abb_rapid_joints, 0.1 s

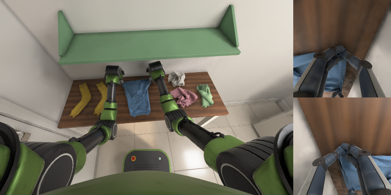R joints -17 31 75 -8 -62 -164, 713 -33 823, 8 7 -99, -100 -5 -8, 0, tips 0 -4 145, 12 6 148, -12 3 147. L joints -2 22 91 -3 -67 -170, 680 201 827, 10 -6 -99, 99 12 9, 0, tips 0 5 145, 12 -5 147, -12 1 145. Torso joints 540. Base. Camera 103 1 1531, 52 0 -85, 0 -100 0
T_ROB_R: MoveAbsJ [-17.2,31.4,74.8,-8.0,-61.7,-163.5], vmax, fine, tool0;
T_ROB_R: g_MoveTo 0.0;
T_ROB_R: Set_thumb [0.0,-3.8,144.9];
T_ROB_R: Set_index [11.5,5.6,148.1];
T_ROB_R: Set_middle [-11.5,2.8,146.9];
T_ROB_L: MoveAbsJ [-1.8,22.0,90.6,-3.4,-67.3,-169.9], vmax, fine, tool0;
T_ROB_L: g_MoveTo 0.0;
T_ROB_L: Set_thumb [0.0,4.6,145.3];
T_ROB_L: Set_index [11.5,-4.9,147.4];
T_ROB_L: Set_middle [-11.5,0.9,145.1];
Set_torso [539.8];
Set_base [0.0,0.0,0.0];

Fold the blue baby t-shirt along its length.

T_ROB_R: Set_thumb [0.0,19.0,131.0];
T_ROB_R: Set_index [11.5,-15.8,136.3];
T_ROB_R: Set_middle [-11.5,-16.4,136.7];
T_ROB_L: MoveAbsJ [-2.6,22.9,91.2,-4.4,-69.0,-169.2], vmax, fine, tool0;
T_ROB_L: g_MoveTo 0.2;
T_ROB_L: Set_thumb [0.0,-19.3,130.5];
T_ROB_L: Set_index [11.5,16.6,135.9];
T_ROB_L: Set_middle [-11.5,15.9,136.4];
